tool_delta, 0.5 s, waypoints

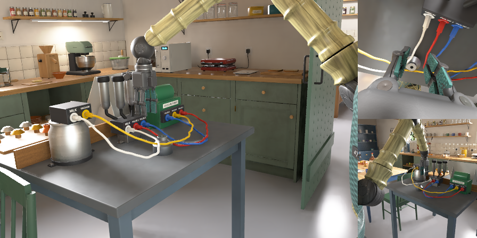R -136 273 1223, -1 100 0, 59 1 81, 45. Camera 433, -1 25 97, 100 4 0

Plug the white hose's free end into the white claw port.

R458500471500499500514
